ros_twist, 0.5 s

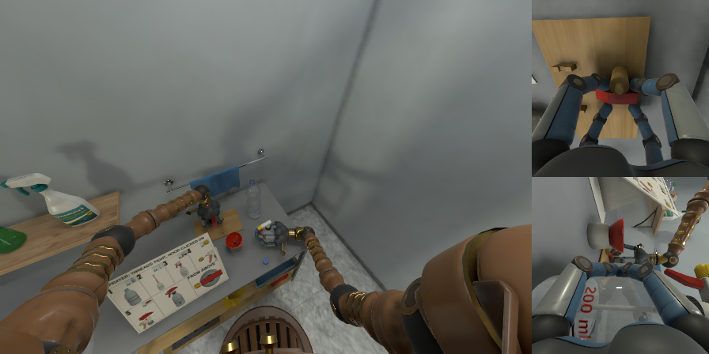R 565 -23 85, 18 98 -6, 72 -9 69, 4, tips 0 -18 174, 5 -4 173, -5 5 173, -19 2 171. L 720 239 29, 0 0 -100, 52 85 0, 53, tips 0 36 179, 36 0 179, 0 -36 179, -36 0 179. Base. Camera 117 -10 1038, 67 -10 -74, -14 -99 0

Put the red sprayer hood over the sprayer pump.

right_twist: {linear: {x: 0.000, y: 0.000, z: 0.000}, angular: {x: 0.00, y: 0.00, z: 0.00}}
right_gripper: {position: 0.000}
right_thumb: {thumb_x: 0.000, thumb_y: 0.000, thumb_z: 0.000}
right_index: {index_x: 0.000, index_y: 0.000, index_z: 0.000}
right_middle: {middle_x: 0.000, middle_y: 0.000, middle_z: 0.000}
right_ring: {ring_x: 0.000, ring_y: 0.000, ring_z: 0.000}
left_twist: {linear: {x: 0.000, y: 0.001, z: -0.002}, angular: {x: 0.00, y: 0.00, z: 0.00}}
left_gripper: {position: 0.040}
left_thumb: {thumb_x: 0.000, thumb_y: -0.015, thumb_z: 0.000}
left_index: {index_x: -0.018, index_y: 0.000, index_z: 0.000}
left_middle: {middle_x: 0.000, middle_y: 0.018, middle_z: 0.000}
left_ring: {ring_x: 0.016, ring_y: 0.000, ring_z: 0.000}
cmd_vel: {linear: {x: 0.000, y: 0.000}, angular: {z: 0.000}}
